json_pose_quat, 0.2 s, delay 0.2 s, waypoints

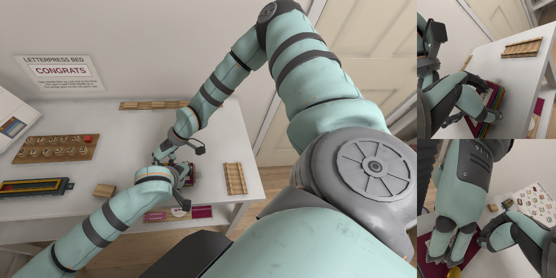R 402 -163 868, -1 1 -100, 33 95 0, 5, tips 15 32 103, 18 47 104, 3 53 106. L 320 -173 863, 2 -2 -100, -49 87 -2, 53, tips 13 -7 104, 18 -71 105, 3 -73 105. Base. Head -40 49. Camera 88 -48 1417, 45 -43 -79, -64 -77 5
{"right": {"position": [0.402, -0.163, 0.868], "rotation": [0.003, -0.165, -0.986, -0.002], "gripper": 0.005, "thumb": [0.015, 0.032, 0.103], "index": [0.018, 0.047, 0.104], "middle": [0.003, 0.053, 0.106]}, "left": {"position": [0.320, -0.173, 0.863], "rotation": [0.005, -0.255, 0.967, -0.010], "gripper": 0.053, "thumb": [0.013, -0.007, 0.104], "index": [0.018, -0.071, 0.105], "middle": [0.003, -0.073, 0.105]}, "base": [0.000, 0.000, 0.000], "head": [-0.698, 0.850]}

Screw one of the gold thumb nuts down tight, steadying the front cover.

{"right": {"position": [0.407, -0.167, 0.866], "rotation": [-0.001, 0.270, -0.963, 0.001], "gripper": 0.019, "thumb": [0.010, 0.023, 0.104], "index": [0.018, 0.053, 0.104], "middle": [0.003, 0.057, 0.105]}, "left": {"position": [0.321, -0.173, 0.855], "rotation": [0.001, -0.255, 0.967, 0.002], "gripper": 0.054, "index": [0.018, -0.072, 0.105], "middle": [0.004, -0.072, 0.107]}, "head": [-0.685, 0.852]}
